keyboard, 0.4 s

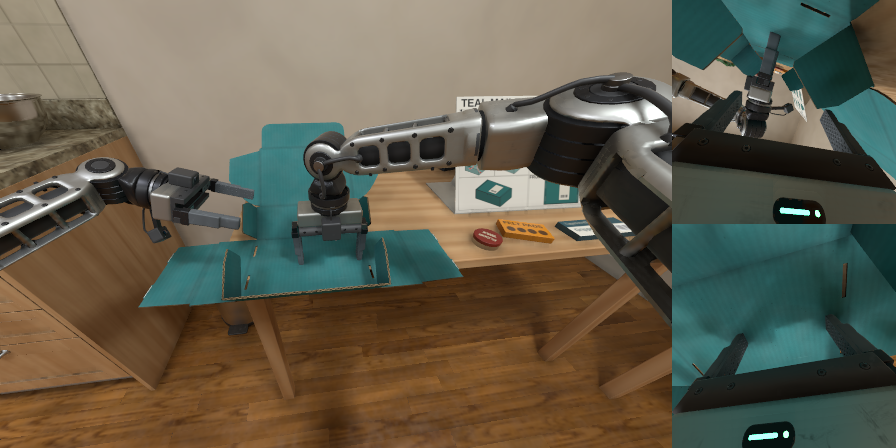R -12 325 336, 0 100 0, 99 0 11, 109. L -180 223 362, 95 29 9, -12 9 99, 110. Base. Head -7 36. Camera 1120, 0 59 81, 100 0 0

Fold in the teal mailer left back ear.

L> d3 f12 s11 k2 l1
